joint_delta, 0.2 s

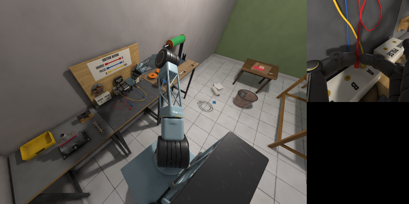R joints 42 62 35 77 12 59 -116, 826 -112 74, 6 67 -74, -1 74 67, 4, tips 0 -15 158, 30 98 176, 0 12 159, -30 95 177. Torso joints 532. Base. Camera 1 154 830, 52 -41 -75, -62 -78 0

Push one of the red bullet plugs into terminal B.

R471564481383502614445496t500516490i500500500m500470474r500500500 B500500500
